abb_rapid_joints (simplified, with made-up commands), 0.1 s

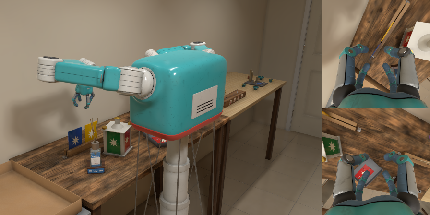R joints 68 68 -67 124 -109 78 5, 435 -248 266, 30 3 -95, -35 -92 -14, 50, tips 0 -32 123, 32 0 123, 0 32 123, -32 0 122. L joints 85 49 -82 106 -106 68 -24, 499 130 270, 33 -12 -94, -22 -97 5, 50, tips 0 32 123, 31 0 123, 0 -32 123, -32 0 123. Torso joints 614. Base. Camera -800 1154 829, 58 -74 -33, -78 -62 3
T_ROB_R: MoveAbsJ [68.0,68.2,-67.3,124.4,-109.0,78.3,4.5], v10, fine, tool0;
T_ROB_R: g_MoveTo 50.1;
T_ROB_R: Set_thumb [0.0,-31.8,122.9];
T_ROB_R: Set_index [31.6,0.0,123.0];
T_ROB_R: Set_middle [0.0,31.7,122.7];
T_ROB_R: Set_ring [-31.9,0.0,122.5];
T_ROB_L: MoveAbsJ [84.8,49.4,-81.9,106.2,-105.6,68.1,-24.2], v10, fine, tool0;
T_ROB_L: g_MoveTo 49.9;
T_ROB_L: Set_thumb [0.0,31.6,123.3];
T_ROB_L: Set_index [31.5,0.0,122.9];
T_ROB_L: Set_middle [0.0,-31.7,122.8];
T_ROB_L: Set_ring [-31.5,0.0,122.9];
Set_torso [614.2];
Set_base [0.0,0.0,0.0];

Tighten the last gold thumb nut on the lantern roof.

Stop;
